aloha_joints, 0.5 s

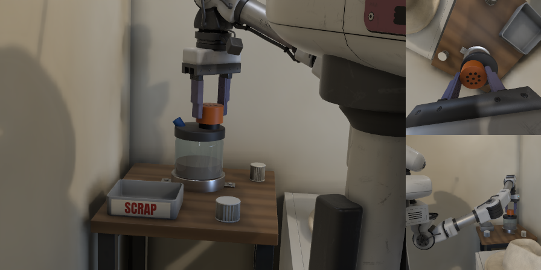R joints 31 108 -74 63 -80 112 -165, 837 26 1002, 0 0 -100, -36 93 0, 53. Torso joints 484. Base. Camera -268 428 1221, 92 -32 -22, -32 -95 4
[0.535, 1.890, -1.298, 1.092, -1.395, 1.947, -2.872, 0.48, 0.484, 0.000, 0.000, 0.000]

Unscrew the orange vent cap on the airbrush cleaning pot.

[0.535, 1.890, -1.298, 1.093, -1.395, 1.947, -2.872, 0.57, 0.484, 0.000, 0.000, 0.000]
